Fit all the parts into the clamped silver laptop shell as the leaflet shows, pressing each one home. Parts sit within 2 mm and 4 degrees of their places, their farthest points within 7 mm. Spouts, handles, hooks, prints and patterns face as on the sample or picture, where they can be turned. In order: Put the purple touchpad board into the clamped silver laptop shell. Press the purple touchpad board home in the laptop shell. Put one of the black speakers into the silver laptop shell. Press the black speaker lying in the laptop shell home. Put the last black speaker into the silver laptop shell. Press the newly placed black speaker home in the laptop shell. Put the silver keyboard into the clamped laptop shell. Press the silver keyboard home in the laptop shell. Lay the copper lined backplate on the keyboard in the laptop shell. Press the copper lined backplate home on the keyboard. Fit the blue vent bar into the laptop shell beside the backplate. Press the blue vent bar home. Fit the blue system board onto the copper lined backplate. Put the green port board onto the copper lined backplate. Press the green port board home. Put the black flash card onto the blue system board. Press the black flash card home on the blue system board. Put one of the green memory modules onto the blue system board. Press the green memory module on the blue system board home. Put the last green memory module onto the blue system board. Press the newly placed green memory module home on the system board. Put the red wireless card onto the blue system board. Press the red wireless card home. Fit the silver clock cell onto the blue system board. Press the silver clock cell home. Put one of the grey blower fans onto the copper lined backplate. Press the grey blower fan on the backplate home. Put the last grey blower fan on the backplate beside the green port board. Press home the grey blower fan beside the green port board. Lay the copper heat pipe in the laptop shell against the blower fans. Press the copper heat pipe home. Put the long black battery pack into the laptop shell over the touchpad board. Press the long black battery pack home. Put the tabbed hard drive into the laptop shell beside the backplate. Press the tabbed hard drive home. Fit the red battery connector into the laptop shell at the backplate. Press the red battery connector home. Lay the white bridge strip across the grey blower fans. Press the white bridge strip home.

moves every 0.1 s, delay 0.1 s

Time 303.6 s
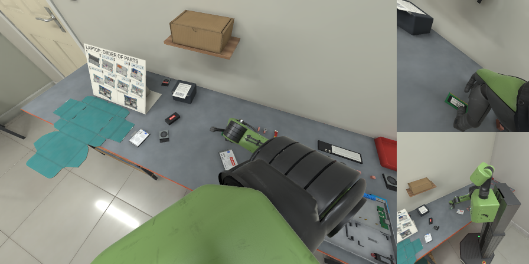C559 R538653340501600502536497593023t516520606i517574607m506544574r490540566e590611273

R500500500
hold
hold
hold
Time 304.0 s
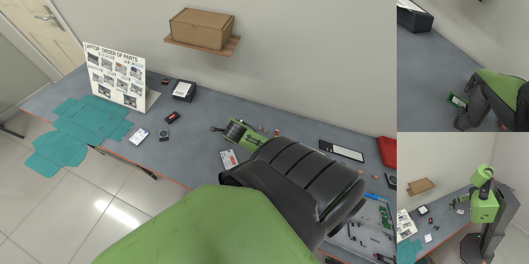C559 R538652340501600502536497593023t516520606i517574607m506544574r490540566e590610274

R500503500
R500508500e501508500
R500514499e501514500
R500514499e501515500
R499507500e500509500
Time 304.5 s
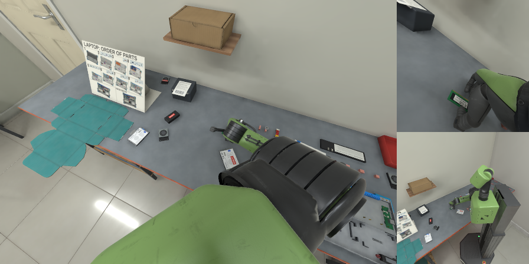C559 R538653340501600502536497593023t516520606i517574607m506544574r490540566e590610274

hold
Ri500499500
hold
Rt501500501
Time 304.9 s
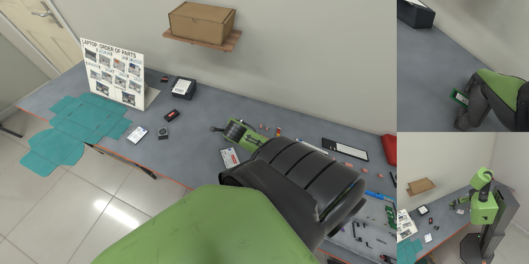C559 R538652340501600502536497593023t516520606i517573607m506544574r490540566e590610274

Rt501503501i500497501
Rt501505500i500495500
hold
R501501501t501504500i501495500
Ri501495500
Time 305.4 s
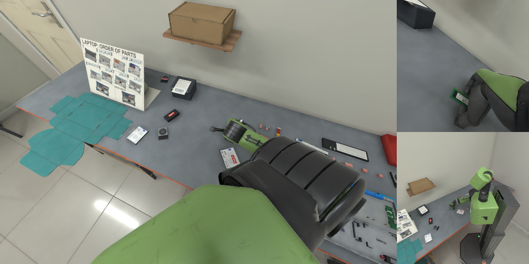C559 R538652340501600502536497593016t517524606i517568608m506544574r490540566e590610274

Ri501495500
Rt500503500i500495500
Rt500499500i500499500
Rt500501500i500498499m500500498r500500499
Rm500500497r500500498
Rt500502499i500497499m500500497r500500497
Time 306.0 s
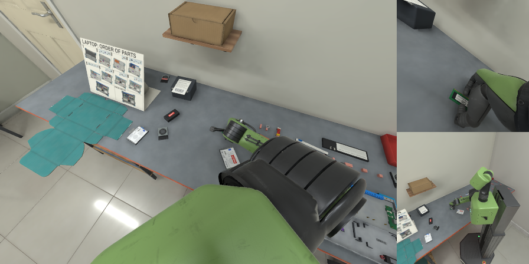C559 R538652340501600502536497593014t517525606i518564608m506544573r490540565e590610274

Rm500500497
hold
hold
R500497500e501495500
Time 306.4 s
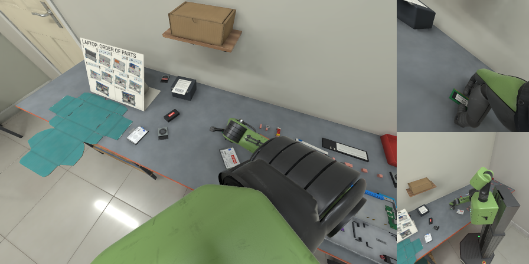C559 R538652340501600502536497593014t517526606i517565608m506544570r490540563e590610274

R500489500e501488500
R500480501r500501499e501480501
R500473501e501475502
R500470500e502474503
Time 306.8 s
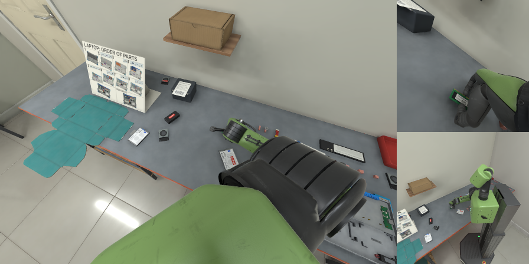C559 R538652340501600502536497593014t517526606i517565608m506544570r490541562e590612273

R500472500e502474502
R501475500e501475501
R501479500e501476499
R501486500e500480498
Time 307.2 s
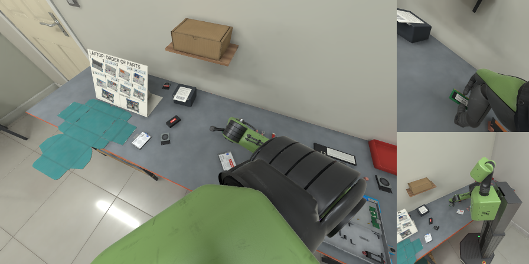C559 R538651340502600503536497593014t517526606i517565608m506544570r490541562e590610274

R500494500
hold
hold
hold
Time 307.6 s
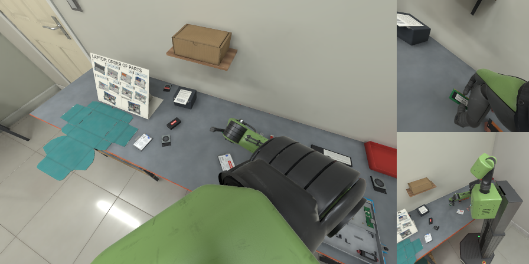C559 R538653340501600502536497593014t517526606i517565608m506544570r490541562e590610273

hold
B499500501
B494500508
B486500520
B477499536
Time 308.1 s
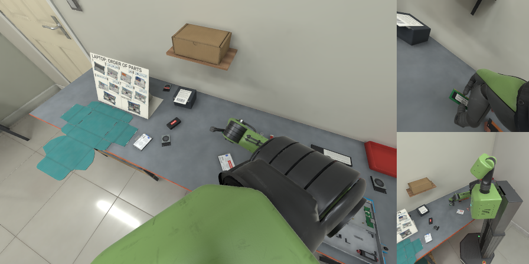C559 R538653340501600502536498593014t517526606i517565608m506544570r490541562e591610272

R500499498 B469498552
R499499499 B462497565
B455496574
R499500500500499500500 B450495581
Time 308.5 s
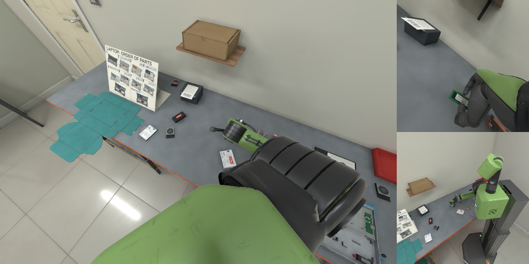C559 R538652340501600502536498593014t517526606i517565608m506544570r490541562e590611273

B445494585
B442494588
B440493589
B441493588
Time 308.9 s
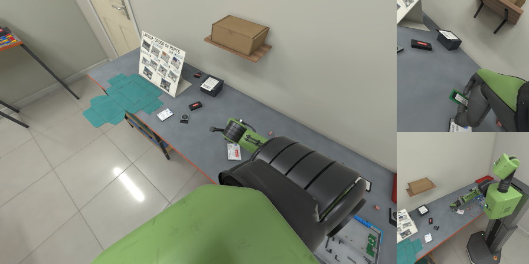C559 R537653340501600502535498593014t517526606i517565608m506544570r490541562e590611274

B441493585
B444494578
B447494573
B452495565
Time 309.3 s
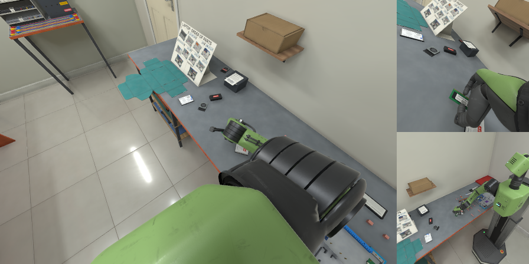C559 R537652340501600502535498593014t517526606i517565608m506544570r490541562e590611274

R500500501 B457495556
B464496546
B472497535
R500501500 B480497522
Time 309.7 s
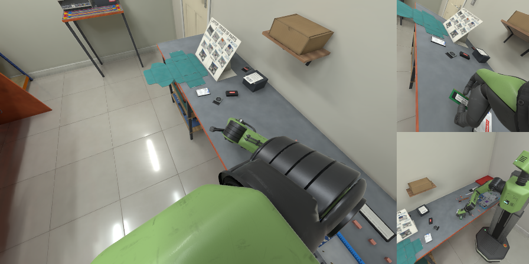C559 R537652341501600502535497593014t517526606i517565608m506544570r490541562e590611274

B489498512
R501500501500501500500 B494498502
B491498493
B480498486
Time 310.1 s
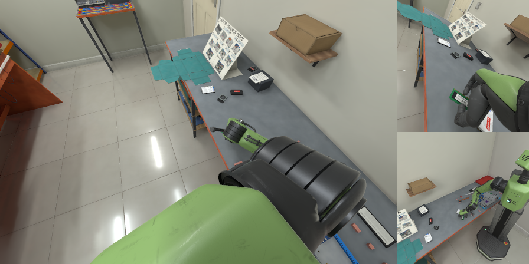C559 R538652340501600502536497593014t517526606i517565608m506544570r490541562e590610274

B467499474
R502499496 B456500460
B447501449
R502499498 B439502445
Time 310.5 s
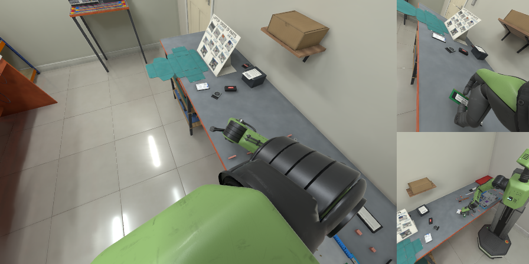C559 R538653340501600502536498593014t517526606i517565608m506544570r490541562e592610269

B433503441
B430504440
B430505440
B430505442
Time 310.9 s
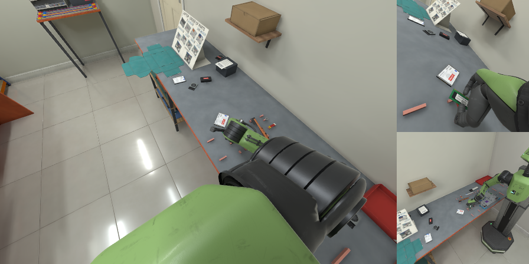C559 R538653340501600502536497593014t517526606i517565608m506544570r490541562e593610269

B434505447
B439505453
B447504459
B456504468
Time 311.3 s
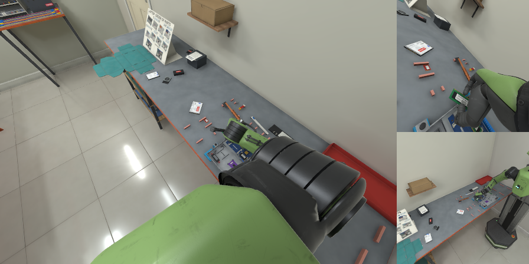C559 R538652340501600503536497593014t517526606i517565608m506544570r490541562e592610271

B467503477
R498501502 B478503487
R497501502
hold
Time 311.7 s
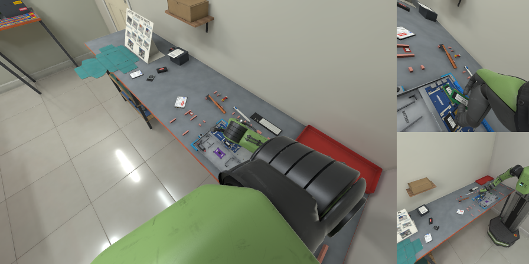C559 R538652340501600503536497593014t517526606i517565608m506544570r490541562e590610274

hold
hold
hold
hold
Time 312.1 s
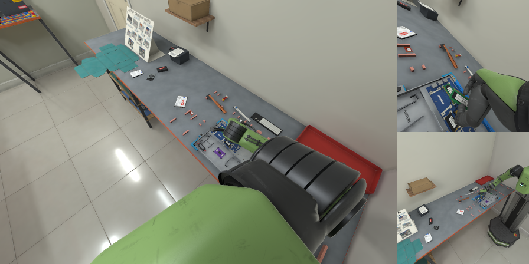C559 R538653340501600502536498593014t517526606i517565608m506544570r490541562e590610273

hold
hold
R500500502501496499500 B500500500
R502499502503492499500
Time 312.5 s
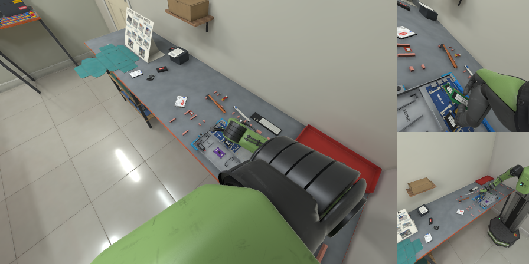C559 R538653340501600502536497593014t517526606i517565608m506544570r490541562e590610273

R503499503504487498500
R501500504504483498500
R499501503504481498500
R498501502503481499500
